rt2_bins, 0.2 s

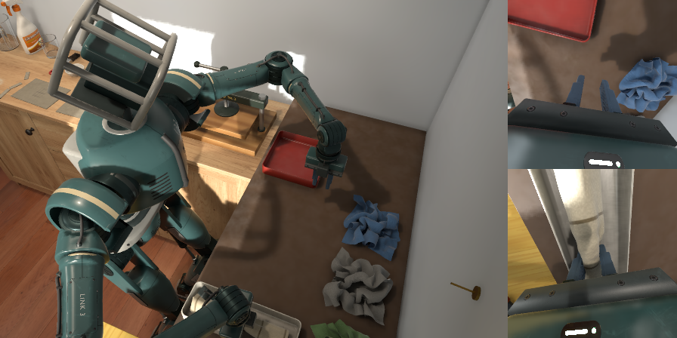R 386 -216 25, 0 18 -98, -2 98 18, 24. L 487 236 111, 1 1 -100, 100 -5 1, 30. Base. Camera 529 -540 1017, -21 63 -75, 95 33 1

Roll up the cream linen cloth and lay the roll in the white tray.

0 128 128 126 115 128 128 221 128 128 128 128 128 128 185 128 128 128
